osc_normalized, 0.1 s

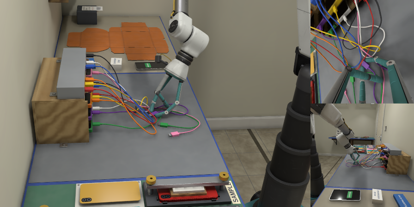R 464 -271 867, 57 7 -82, -81 -13 -58, 48, tips 0 53 154, 17 10 200, -15 10 199. Base. Camera 1068 762 1596, -44 -74 -50, -87 48 5

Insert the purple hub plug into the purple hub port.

[-0.013, 0.002, 0.001, 0.007, 0.003, -0.002, 0.44, 0.000, 0.000, 0.000, 0.000, 0.000, 0.000, -0.007, 0.007, -0.001, 0.000, 0.000, 0.000]
